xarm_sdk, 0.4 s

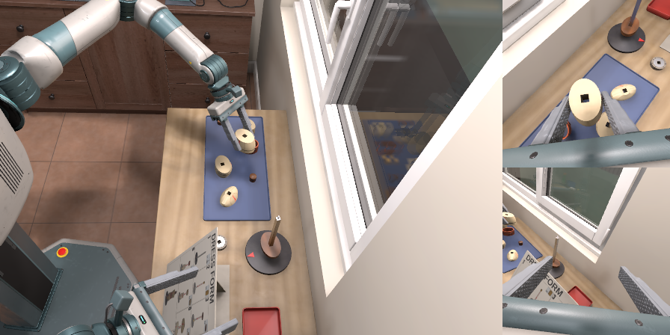R 629 -189 401, 71 55 -43, 67 -72 18, 128. L 652 402 175, 45 -30 -84, -56 -83 0, 59. Base. Camera 666 -423 1189, 2 58 -81, 99 9 8
right.set_servo_cartesian([629.3, -189.5, 400.6, 157.6, -62.4, 62.7])
right.set_gripper_position(850)
left.set_servo_cartesian([652.1, 401.7, 175.4, 180.0, -32.7, -34.0])
left.set_gripper_position(391)
base.move(0.0, 0.0, 0.0)

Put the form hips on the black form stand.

right.set_servo_cartesian([629.3, -189.3, 400.7, 157.6, -62.4, 62.7])
left.set_servo_cartesian([705.1, 310.8, 239.4, 180.2, -33.0, -48.1])
left.set_gripper_position(325)
base.move(-0.1, 0.0, 0.0)
